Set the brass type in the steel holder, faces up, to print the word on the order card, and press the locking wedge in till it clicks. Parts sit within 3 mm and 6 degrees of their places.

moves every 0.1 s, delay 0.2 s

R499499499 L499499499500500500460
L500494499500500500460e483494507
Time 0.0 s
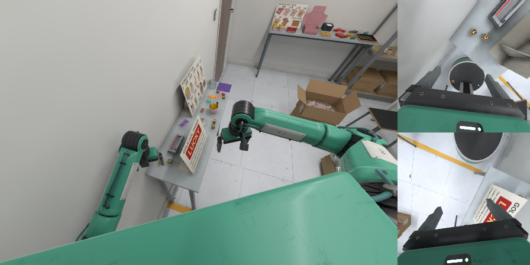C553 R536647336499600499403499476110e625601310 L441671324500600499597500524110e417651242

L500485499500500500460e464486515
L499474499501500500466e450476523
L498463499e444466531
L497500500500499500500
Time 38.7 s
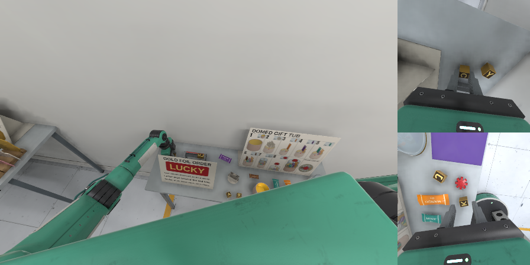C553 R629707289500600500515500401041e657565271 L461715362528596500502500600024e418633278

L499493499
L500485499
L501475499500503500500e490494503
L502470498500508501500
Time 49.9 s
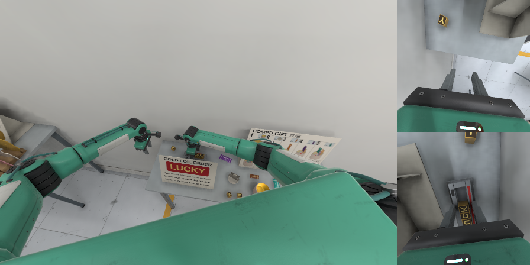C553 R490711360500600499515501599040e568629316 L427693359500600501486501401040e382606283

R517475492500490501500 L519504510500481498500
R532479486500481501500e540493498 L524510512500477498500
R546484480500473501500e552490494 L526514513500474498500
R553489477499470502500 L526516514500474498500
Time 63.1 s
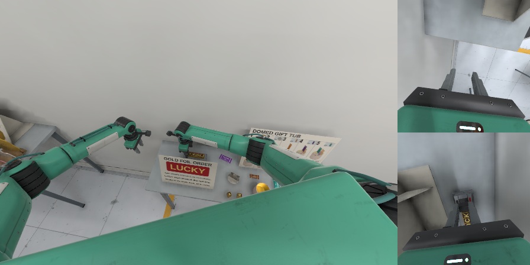C553 R480704362500600500515500599023e561625320 L414692360501600501485501401040e377603281

R501509499
R502508499
R501505499
R501504499
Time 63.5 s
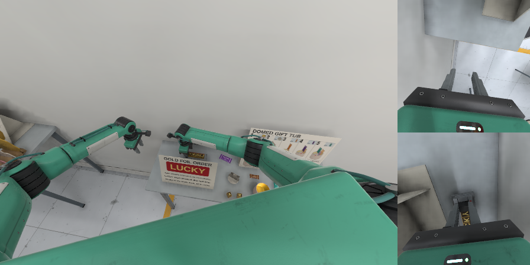C553 R480709362501600500515500599023e559626319 L414692360501600501485501401040e377603281

hold
hold
hold
hold
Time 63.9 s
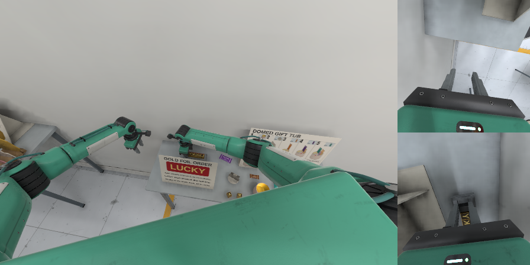C553 R480711362500600500515500599023e558627318 L414692360501600501485501401040e377603281

hold
R501502499
R501505499
R502507499
R502509499
R502510499
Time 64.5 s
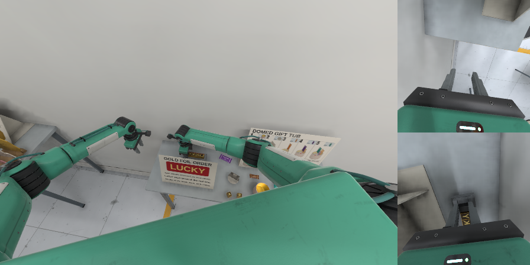C553 R480711362500600500515500599023e557627319 L414692360501600501485501401040e377603281

R502511499
hold
hold
hold
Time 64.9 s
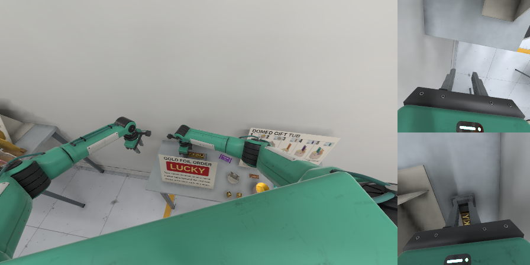C553 R480712363500600500515500599023e556627320 L414692361501600501485501401040e377603282

R502508499 L500499500
R502505499
R502502499
R502499499
R502497499
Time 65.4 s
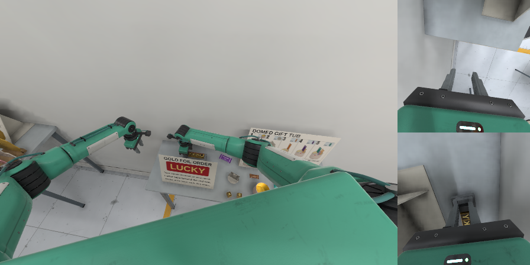C553 R480711363500600500515500599023e557627319 L414692361501600501485501401040e377603281

R502496499
hold
hold
hold
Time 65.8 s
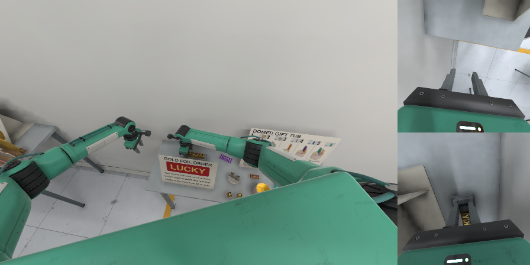C553 R480711362500600500515500599023e558627318 L414692360501600501485501401040e377602280

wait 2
R502497499500500500511
R502499499500500500515
hold
R501498499500500500522
R500491499
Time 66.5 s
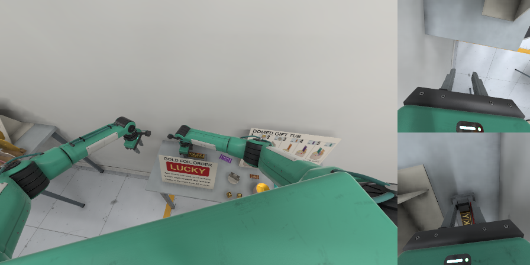C553 R480711362500600500515500599037e558627318 L414692360501600501485501401040e377602280

R501482499
R508470496e514496504
R518462491e527496503
R533462483
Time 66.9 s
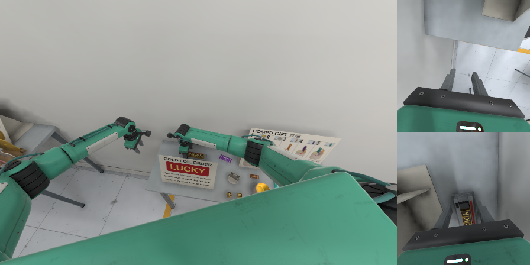C553 R480708362500600500515500599060e560626319 L414692360501600501485501401040e377603281

R544466477
R545471476
R539476479499500499500
R527483485
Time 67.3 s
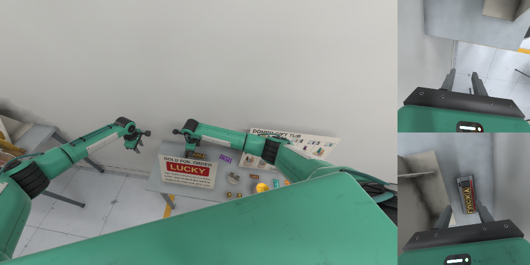C553 R493692356500600501515499599060e578624319 L414692360501600501485501401040e377603281

R515490491
R507496495
hold
hold
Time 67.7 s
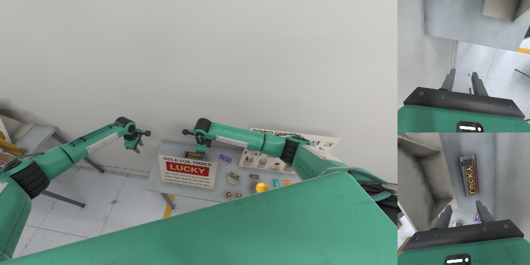C553 R505684350500600500515500599060e592621317 L414692360501600501485501401040e377603281

hold
hold
hold
hold
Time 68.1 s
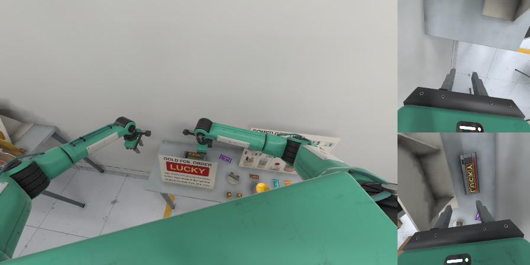C553 R505684349501600500515500599060e592621317 L414692360501600501485501401040e377603281

hold
hold
hold
hold
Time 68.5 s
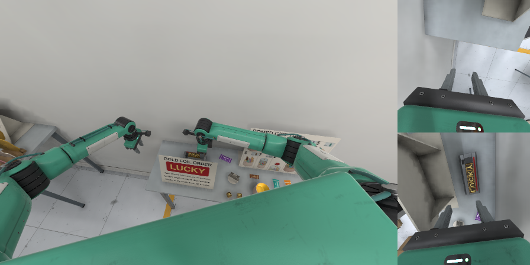C553 R505684349501600500515500599060e592621317 L414692360501600501485501401040e377603281

done
